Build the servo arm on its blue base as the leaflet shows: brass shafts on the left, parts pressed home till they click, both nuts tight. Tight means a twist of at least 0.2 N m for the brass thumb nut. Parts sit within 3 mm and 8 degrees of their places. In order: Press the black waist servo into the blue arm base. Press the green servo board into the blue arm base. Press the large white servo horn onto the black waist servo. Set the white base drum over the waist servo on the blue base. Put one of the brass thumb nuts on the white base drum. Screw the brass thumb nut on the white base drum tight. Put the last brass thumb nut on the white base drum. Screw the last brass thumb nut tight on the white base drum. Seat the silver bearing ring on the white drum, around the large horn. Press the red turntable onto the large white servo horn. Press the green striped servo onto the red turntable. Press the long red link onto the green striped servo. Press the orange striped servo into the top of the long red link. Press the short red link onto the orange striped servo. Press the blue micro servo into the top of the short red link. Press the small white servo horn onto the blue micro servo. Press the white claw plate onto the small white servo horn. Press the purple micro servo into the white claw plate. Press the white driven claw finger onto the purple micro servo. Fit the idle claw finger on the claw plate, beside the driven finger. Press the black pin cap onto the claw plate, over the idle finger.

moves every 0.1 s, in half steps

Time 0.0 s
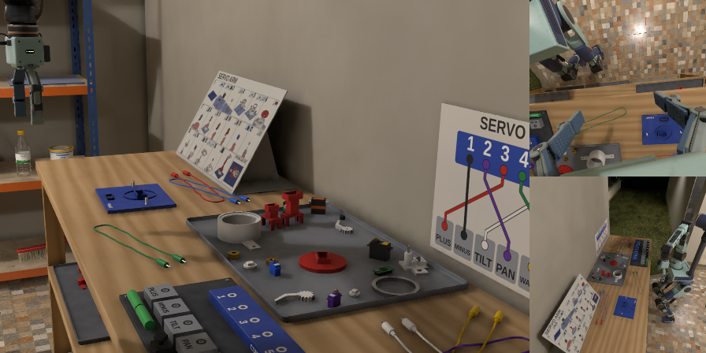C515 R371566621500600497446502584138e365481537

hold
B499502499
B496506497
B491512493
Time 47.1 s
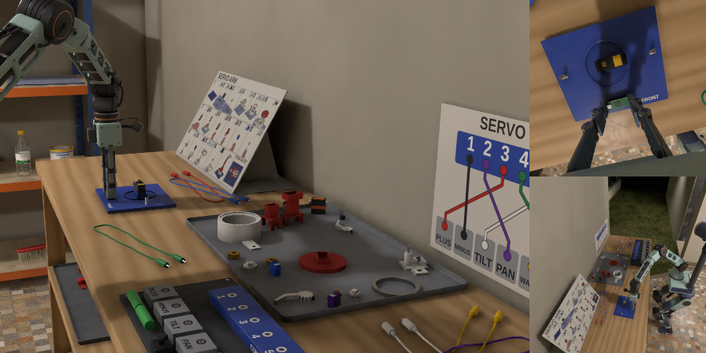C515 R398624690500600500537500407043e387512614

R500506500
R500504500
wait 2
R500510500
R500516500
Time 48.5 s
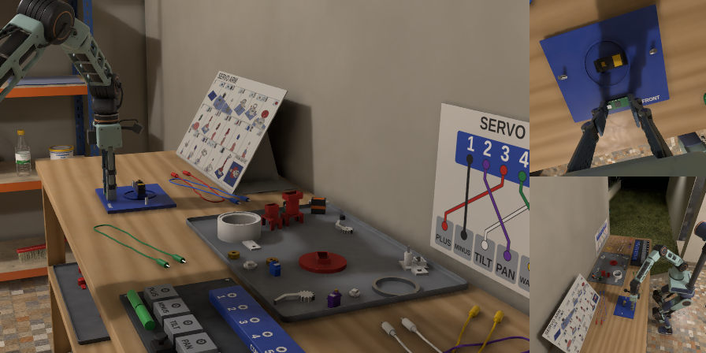C515 R398624690500600501537501407043e387512614

R500494500
hold
hold
R500500500500500500500
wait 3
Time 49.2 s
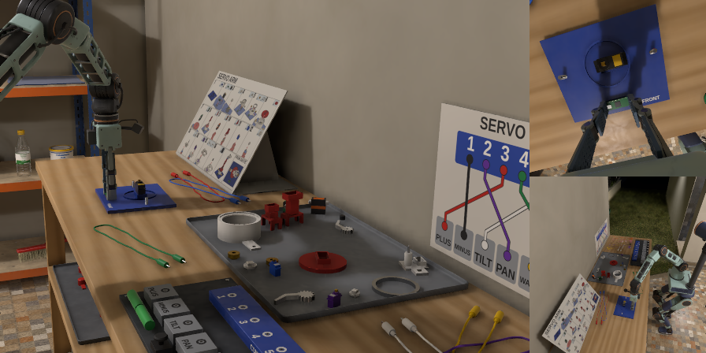C515 R398624690500600501537501407043e387511613

R500500500500500500510
hold
hold
hold
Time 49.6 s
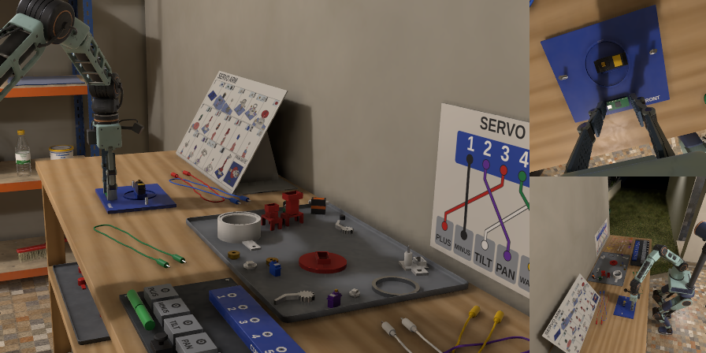C515 R398624690501600502537501407054e387511613

R501490497498500501500
R502468496496500500500
R513448487497504499500
R532444465500516500500
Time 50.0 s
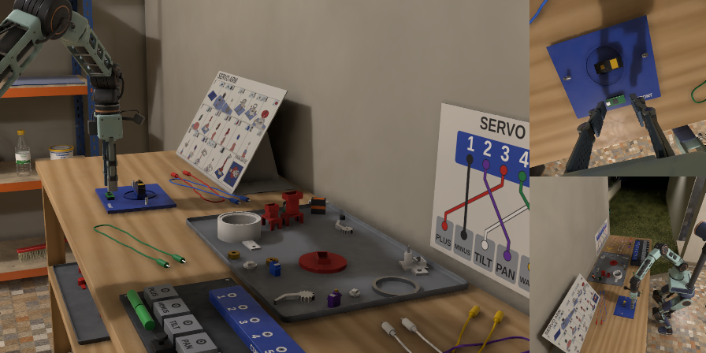C515 R400617688501600500535500406054e386509611

R554450437500532500500
R570460417500550500500
R576470411498562501497
R578480410498568501500
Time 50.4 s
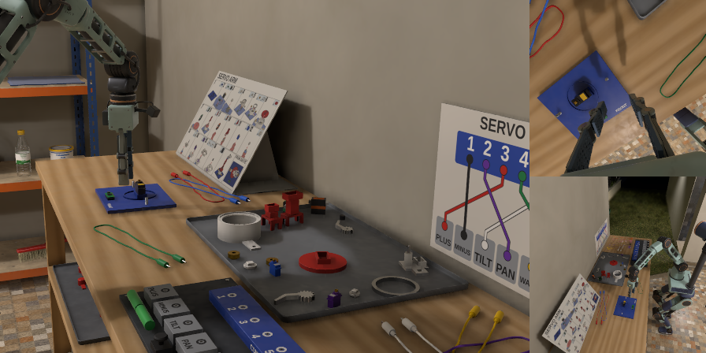C515 R415609670500600500496500400051e387500599

R575486414498570501496
R569488418500570500500
R568490421499572498496
R564492426497572499500
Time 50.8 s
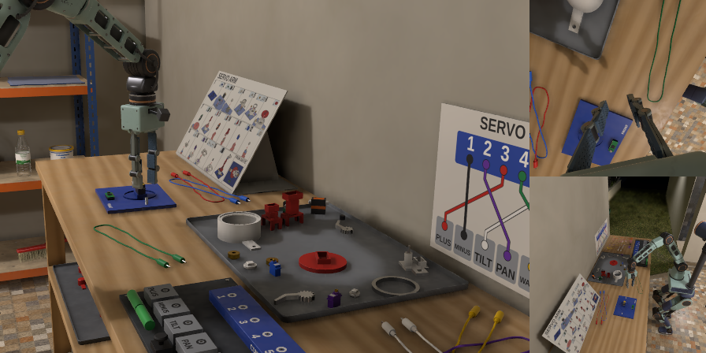C515 R431606652500600501445501416044e386495589

R564496426498572501496
R562496427498570501500
R562496427497572499500
R562498430499572498500
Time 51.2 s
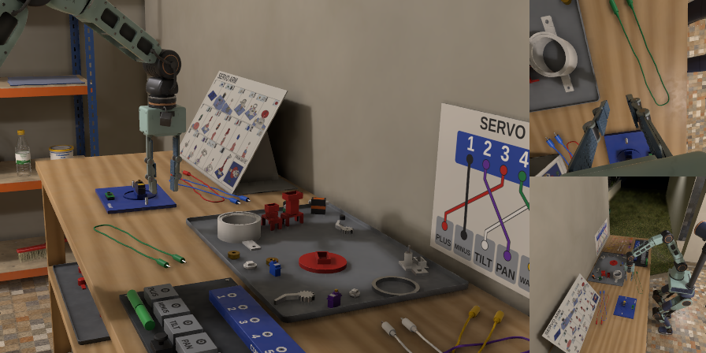C515 R444605636500600500410500457040e388493585

R560500431499570498496
R561500428499572498500
R561502428498572501500
R562502427500572500500
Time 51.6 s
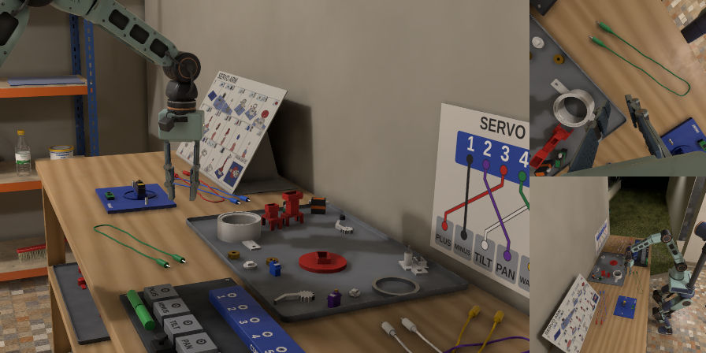C515 R458605621499600500400499510036e391494582

R564504426499570498500
R566504425499570498500
R566506425499570498500e529520501
R569506418499572498500
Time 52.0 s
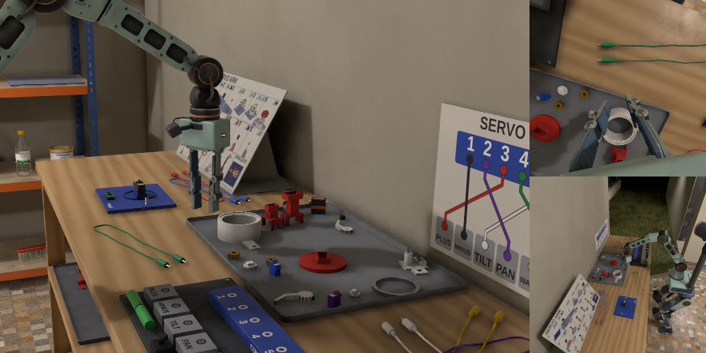C515 R472607604500600500420500559036e396497580

R570510417500570500500
R579514409499570498500
R579518409497564499500
R572520416499554498500
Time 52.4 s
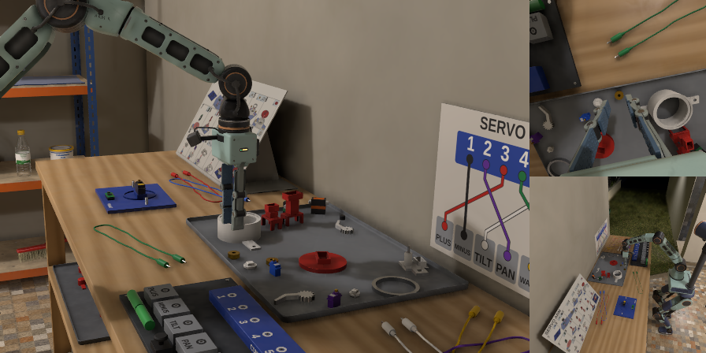C515 R489609585499600500459500591036e407505578

R562524427499540498500
R543526449499518498500
R526526469
R511522488501500497500
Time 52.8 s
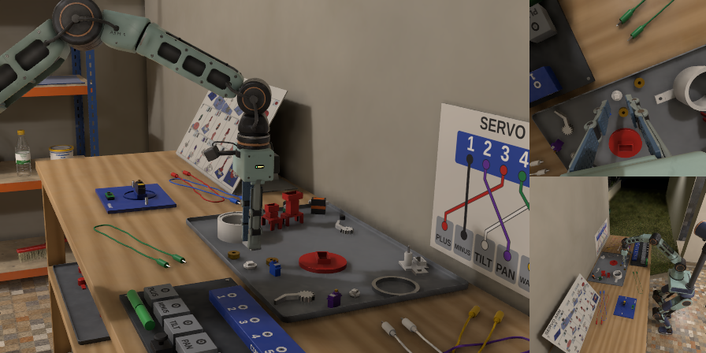C515 R497615575500600500471500596036e415512575

R505516497
R500508500500500500500
hold
hold
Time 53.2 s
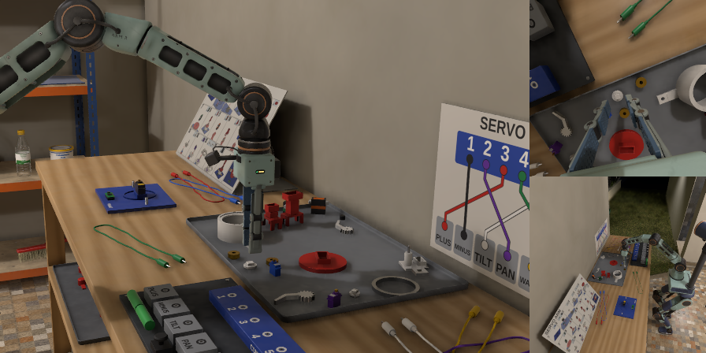C515 R497617575500600500471500596036e416513574

R498514501500498500486
R498528501
R500534500
R500532500
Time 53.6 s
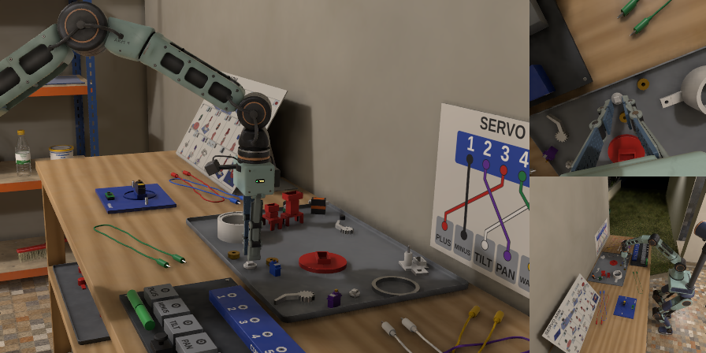C515 R497622575500600500470500596022e417515574

R500524500
R500516500
R498508501
hold
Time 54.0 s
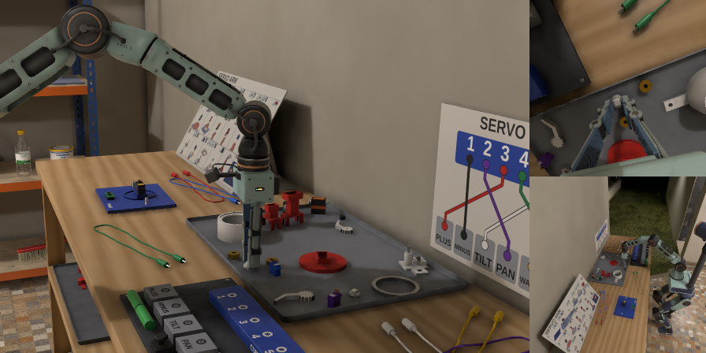C515 R497625575500600500470500596022e419517575

hold
R500500500499500498478
hold
hold
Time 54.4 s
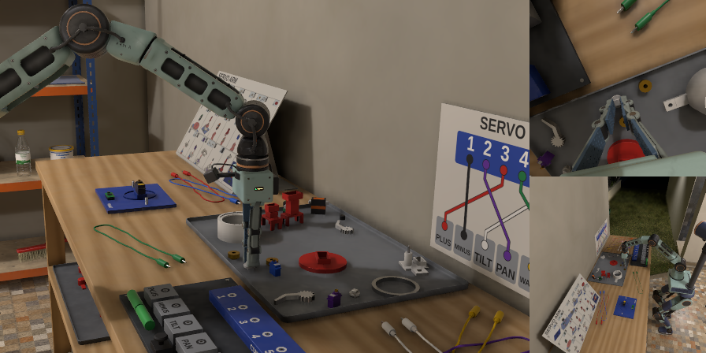C515 R497625575501600500470500596014e418516575

hold
hold
hold
hold
hold
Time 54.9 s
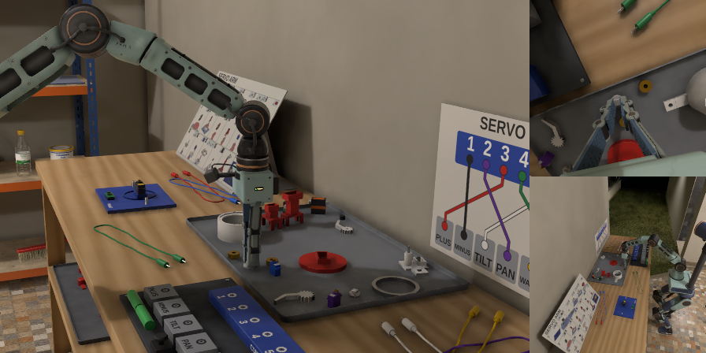C515 R497625575500600500470500596013e418516575

R499478503
R495456510
R480444532500498500500
R463448557
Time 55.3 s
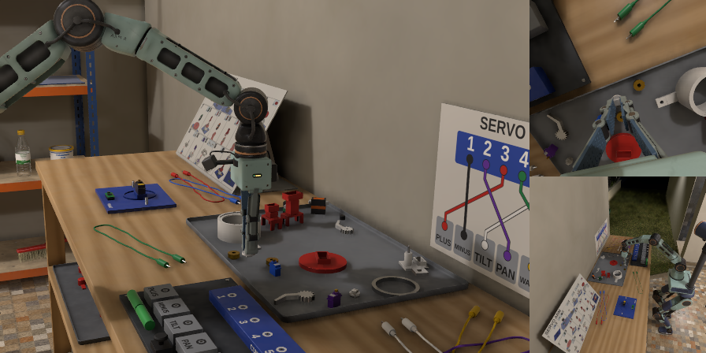C515 R495618578501600500470500595013e415512576

R447452581
R437460595
R434468601501498502500
R434474601
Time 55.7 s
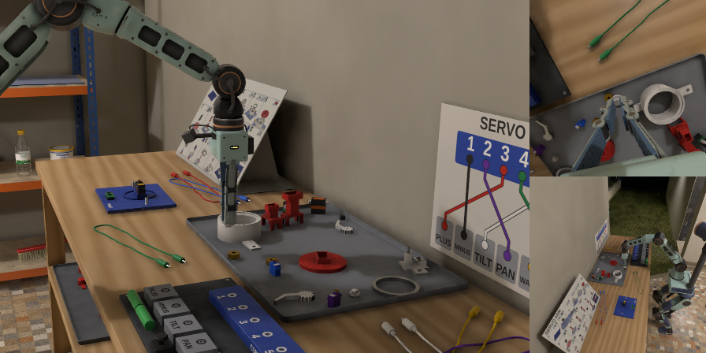C515 R482609598501600500469500595013e403503583

R434478604499498503500e452480540
R432482605e455484541
R433484607500498500500e456486535
R432486605500496500500e459490533
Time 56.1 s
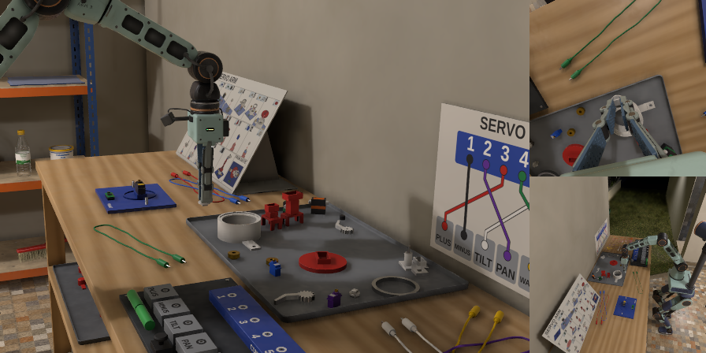C515 R468605620501600500468501595013e393499591

R432488605
R432490605501498502500
R434492604501498502500
R433494607501496502500
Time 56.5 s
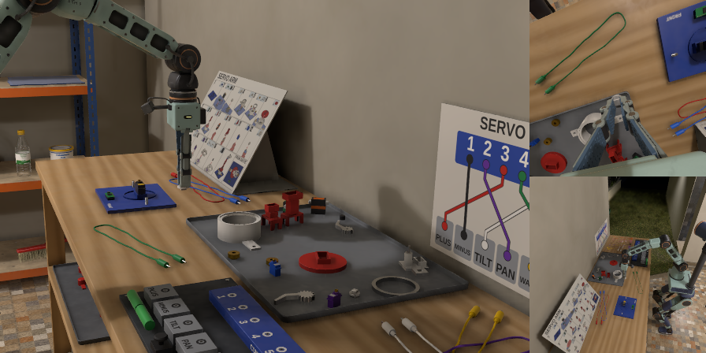C515 R453602643500600500466500594013e386499598

R433498607
R432498605500498500500
R432500605502498499500
R432502605502498499500
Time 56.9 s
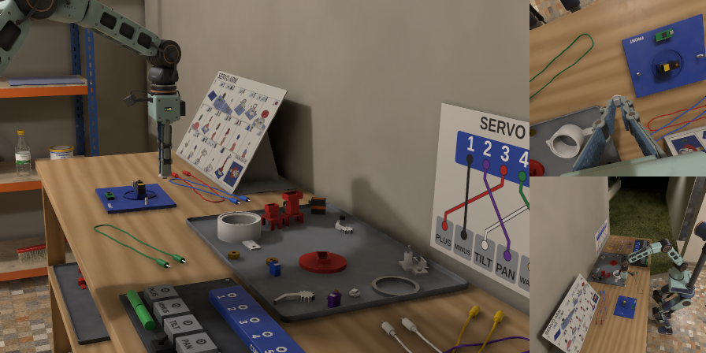C515 R438602666500600500464501593013e380502607

R432506605
R435510603500498500500
R440514595
R447518581503498501500
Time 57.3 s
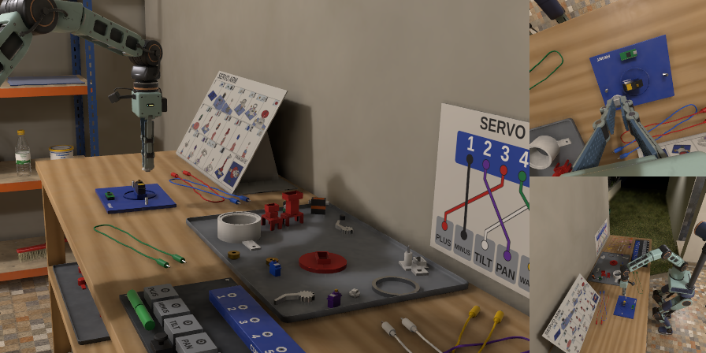C515 R423604688500600499463501593013e376511619

R461522561
R475524539
R490522518
R496516505
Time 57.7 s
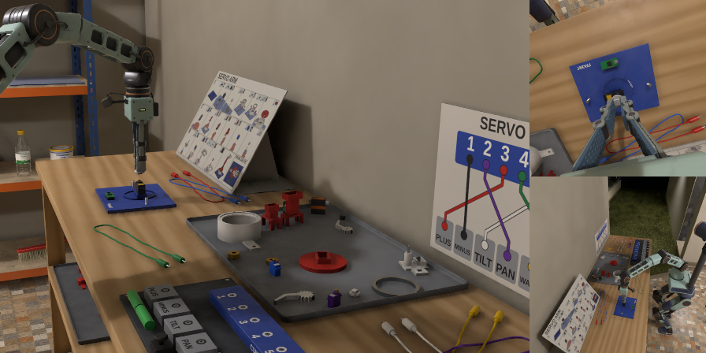C515 R417608698500600500463500593013e375517624

R500508500500500500500
hold
R500502500
hold
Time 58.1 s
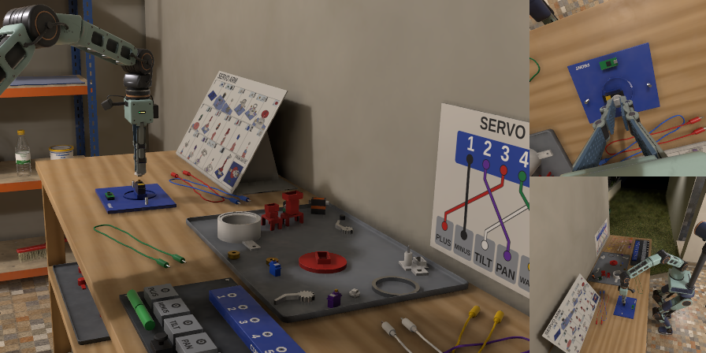C515 R417610698500600500463500593013e375517624

hold
R500504500
R499508498
R499512498
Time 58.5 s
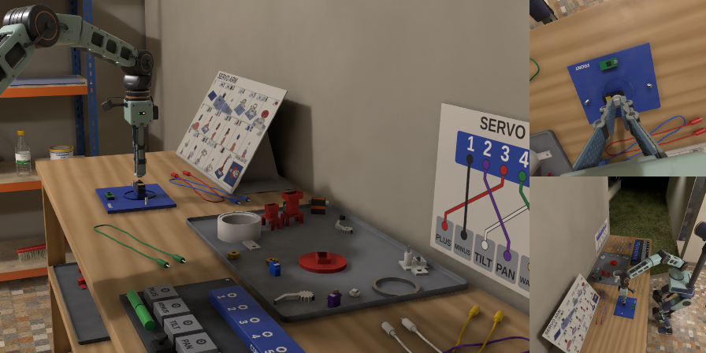C515 R417610698500600500463500593013e375517624

R499512498
R499512498
R500510500
R500508500
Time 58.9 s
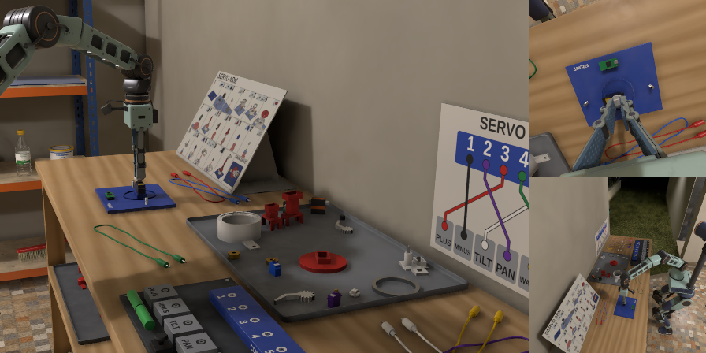C515 R417613698500600500463500593013e375518625

hold
hold
R500510500
R500516500
R502522499
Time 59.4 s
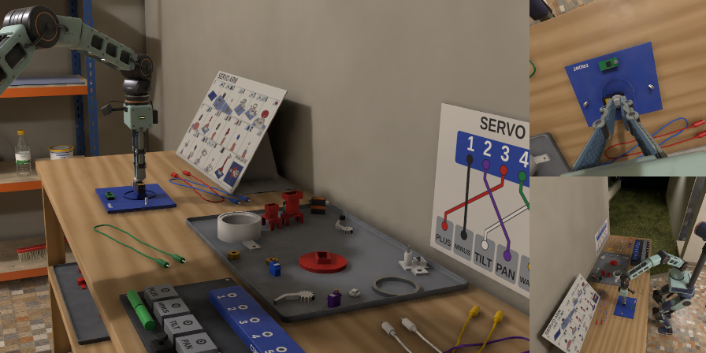C515 R417613698500600500463500593013e375518625

R502526499
R502528499
R502524499
R502518499
R502510499
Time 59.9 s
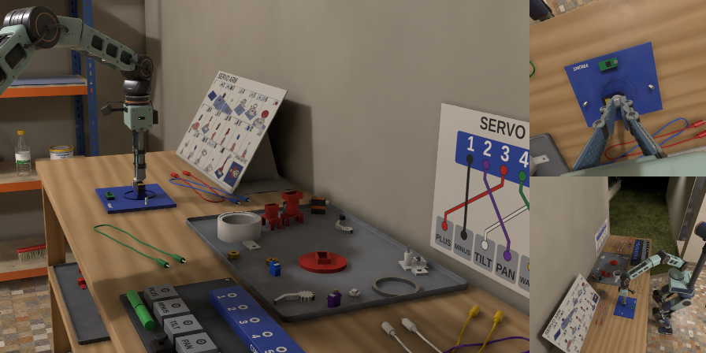C515 R417613698500600500463500593013e376518625

R502502499
R502496499
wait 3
R500500500500500500500
hold
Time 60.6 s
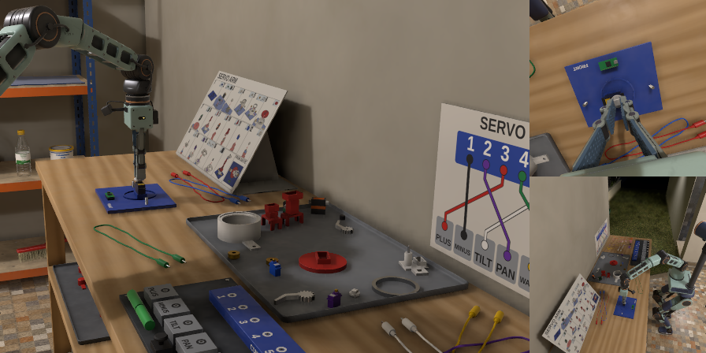C515 R417613698500600500463500593013e376517625

hold
hold
R500500500500500500510
hold
hold
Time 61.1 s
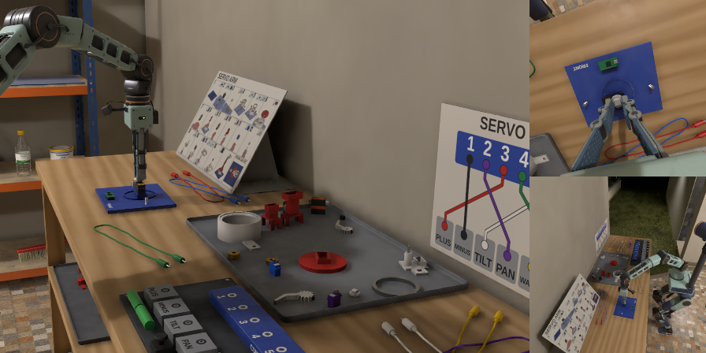C515 R417613698500600500463500593023e376517625

hold
R501492497
R507474493
R519460481
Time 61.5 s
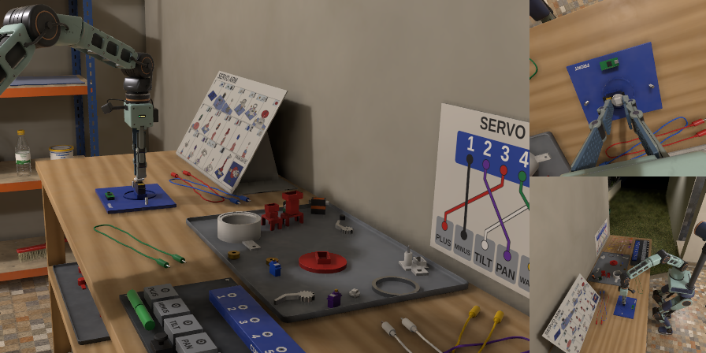C515 R418611697500600500463500593023e376516624

R540464458500498500500
R560474438500498500511
R575482424
R579486416498498501540
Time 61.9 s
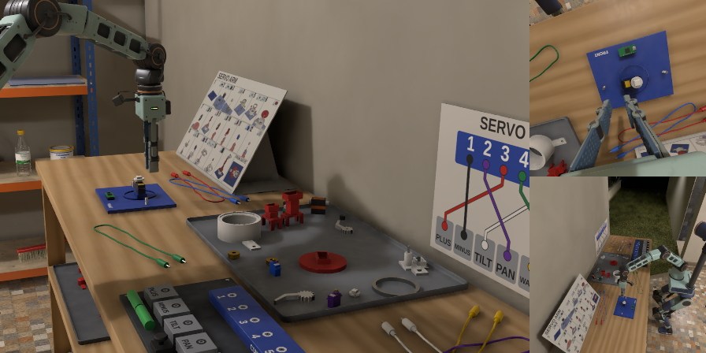C515 R429605685500600501462499592034e380510617

R583490414498498501534
R584494413500498500540
R584498413500498500540
R583500414499498498540
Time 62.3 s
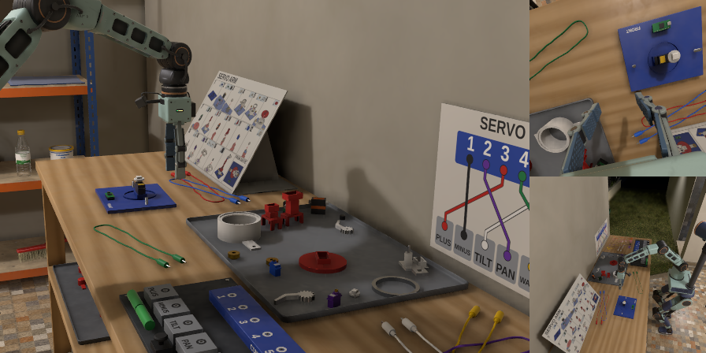C515 R448603666500600501460499592084e388507608

R583502414499498498533
R583504414
R586506412
R584510413498498501500
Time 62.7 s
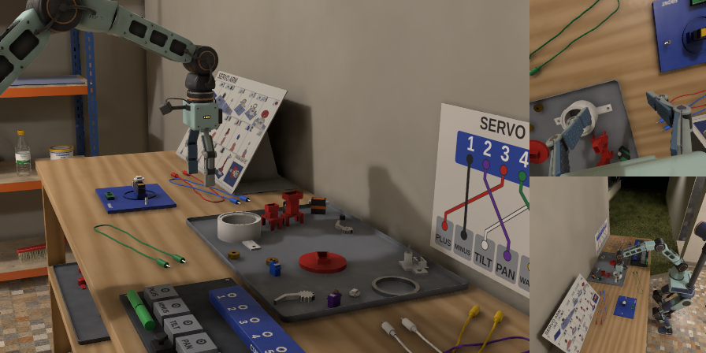C515 R466604647500600500459500591116e396507601

R583514414
R579518419
R568522428
R553526442
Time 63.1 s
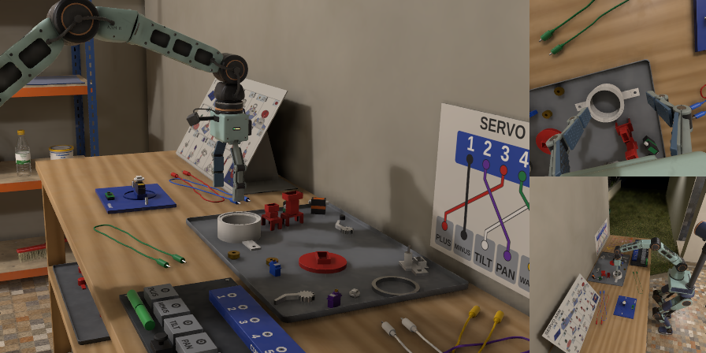C515 R483607629499600500458500591116e407513594

R537530462
R522528479
R509522492
R502512499
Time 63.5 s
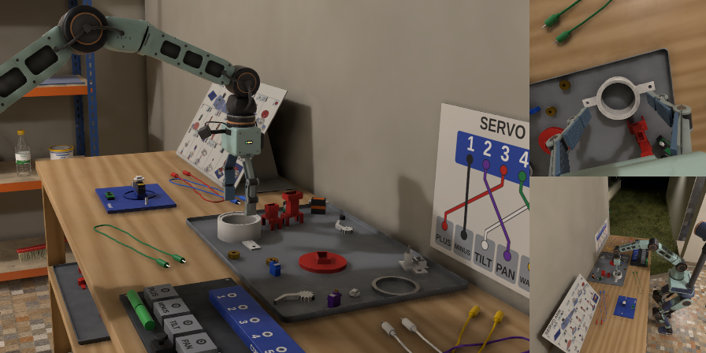C515 R489613624500600500458500591116e411517593

R500506500
R500502500500498500500
hold
hold
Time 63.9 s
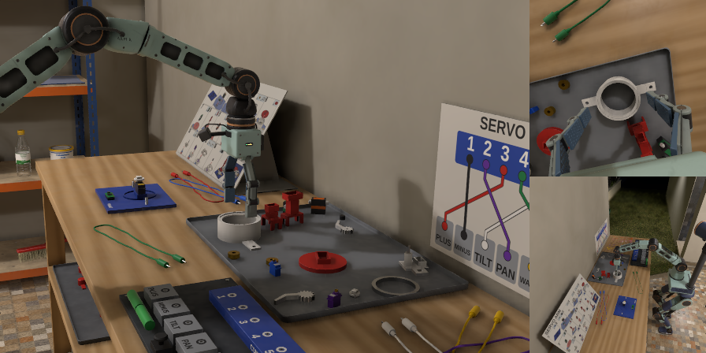C515 R489614624500600500458500591117e411517593

R498516501
R498530501
R499538503
R501534502
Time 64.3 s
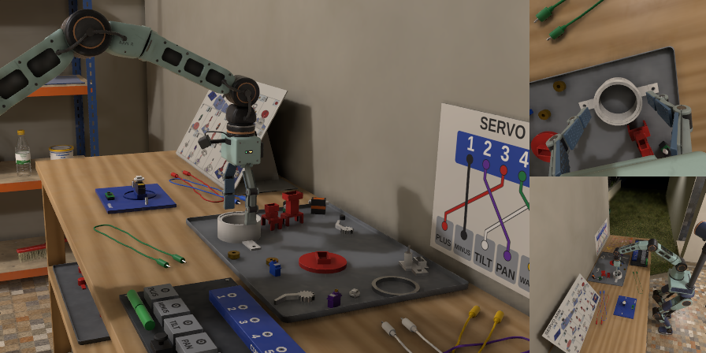C515 R489619624500600500458500591116e413519593

R500528500
R500518500
R500508500
hold
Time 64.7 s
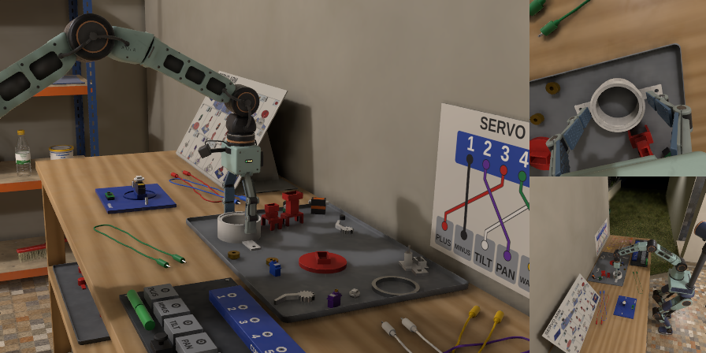C515 R489623624500600500458500591117e413520594

hold
R500500500502500499460
R500500500502500499460
R500500500500500500460
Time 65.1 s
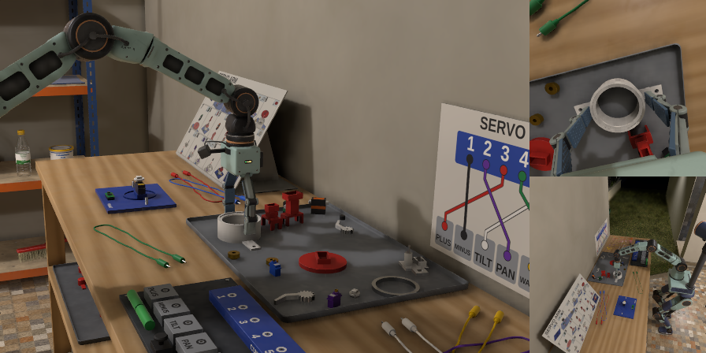C515 R488624624500600500458500591106e413520594

R500500500500500500460
R500500500500500500490
R500500500500500500490
R500500500500500500490
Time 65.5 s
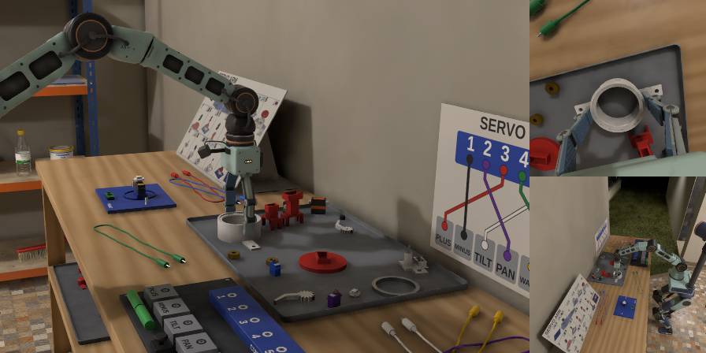C515 R488624624500600500458500591099e413520594

hold
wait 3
R498480501e490494506
R494458506e483484506
R479444523e474472507
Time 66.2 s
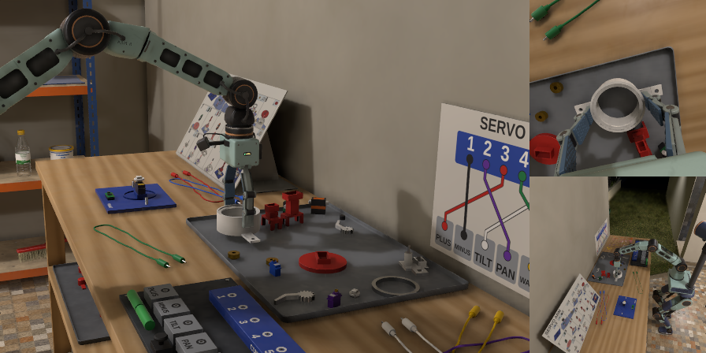C515 R487618625500600501458500591099e411518594

R462444541e466468510
R442450561498502501500
R426458574
R421466581
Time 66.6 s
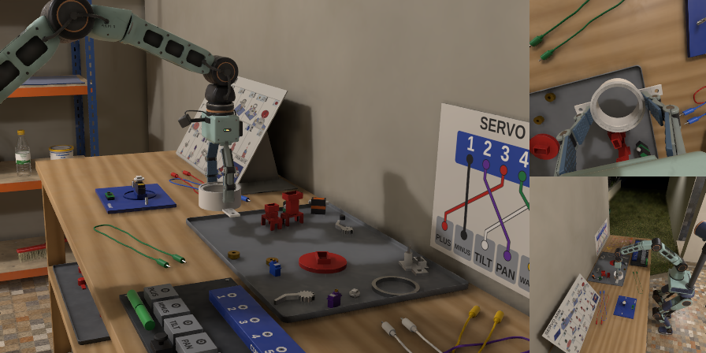C515 R474608639500600500458500591099e402511598

R418474583500502500500
R418480583
R417484586
R417488586500502500500
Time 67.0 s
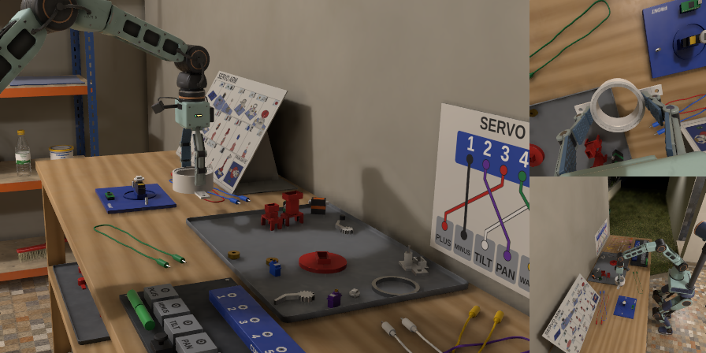C515 R456604657501600500460500591099e392507604

R418490583
R415492586501502502500
R417494586
R419498585
